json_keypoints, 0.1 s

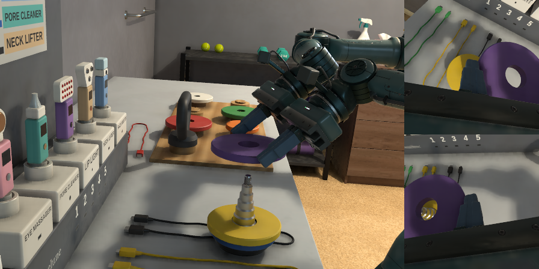R 624 -20 166, 75 1 -66, 2 -100 1, 0. L 623 137 168, 76 3 -65, 3 -100 0, 0. Base. Camera 901 820 434, -22 -93 -30, -97 21 6
{"right": {"points": [533.7, -21.5, 244.8, 623.8, -10.2, 165.7, 624.1, -30.2, 165.8]}, "left": {"points": [531.5, 133.8, 245.2, 623.3, 127.0, 167.5, 622.7, 147.0, 167.6]}, "base": [0.0, 0.0, 0.000]}

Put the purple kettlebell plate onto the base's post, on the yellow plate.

{"right": {"points": [542.8, 34.1, 245.2, 632.8, 54.4, 167.9, 634.6, 34.2, 167.3]}, "left": {"points": [537.3, 167.3, 246.1, 629.6, 155.8, 169.7, 629.6, 175.8, 169.2]}}
